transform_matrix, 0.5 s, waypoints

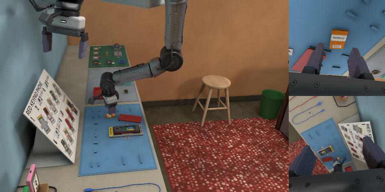R 527 167 517, 20 -3 -98, 52 -84 13, 94. L 143 -43 57, -16 -11 -98, -46 -87 17, 49. Base. Camera 981 804 771, -71 -53 -48, -61 80 2
right matrix: 0.829 0.524 0.195 0.527 0.540 -0.841 -0.033 0.167 0.147 0.132 -0.980 0.517; gripper: 0.094
left matrix: 0.875 -0.457 -0.158 0.143 -0.475 -0.873 -0.109 -0.043 -0.088 0.170 -0.981 0.057; gripper: 0.049
base: 0.000 0.000 0.000

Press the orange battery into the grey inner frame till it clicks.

right matrix: 0.829 0.525 0.195 0.527 0.540 -0.841 -0.031 0.168 0.148 0.131 -0.980 0.517
left matrix: 0.878 -0.453 -0.153 0.141 -0.469 -0.879 -0.090 -0.047 -0.094 0.151 -0.984 0.051
